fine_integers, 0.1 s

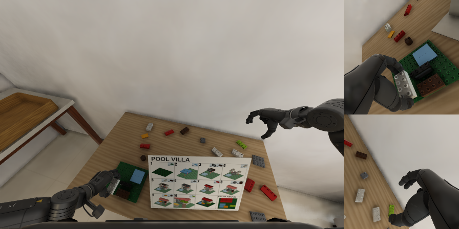R 369 -372 313, 1 0 -100, 97 26 1, 69, tips 15 5 125, 24 89 126, 6 89 125, -10 40 66, -22 39 59. L 198 290 78, 0 0 -100, -96 29 0, 58, tips 15 -9 125, 23 -82 125, 6 -82 125, -10 -43 56, -22 -41 51. Base. Head 0 47. Camera 70 0 724, 68 0 -73, 0 -100 0
36855,-37183,31255,19128,24868,77,6877,1516,487,12450,2414,8853,12559,612,8875,12548,-978,4027,6600,-2152,3929,5908,19777,28993,7823,18724,-25197,19,5827,1472,-862,12454,2335,-8186,12531,616,-8192,12524,-1030,-4322,5597,-2201,-4134,5107,0,0,0,2,8197

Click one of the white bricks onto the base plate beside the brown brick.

36868,-37200,31254,19138,24880,74,6855,1527,539,12449,2417,8835,12560,615,8928,12548,-985,4047,6564,-2162,3944,5857,19723,29020,7570,18730,-25200,-9,4349,1613,-2966,12251,2255,-7095,12435,559,-7140,12335,-1065,-4272,5557,-2159,-4134,5102,-14,16,2,7,8195
